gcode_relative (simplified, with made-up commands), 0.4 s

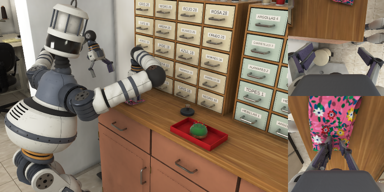R 408 -99 882, -4 1 -100, 100 -6 -4, 23. L 410 196 930, 4 -42 -91, -100 -9 0, 120. Camera -454 -1087 1462, 62 67 -40, 73 -68 0

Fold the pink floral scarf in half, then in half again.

T1 G91 G1 X-8.6 Y0.4 Z1.3 A0.0 B0.0 C-0.1 S36.7
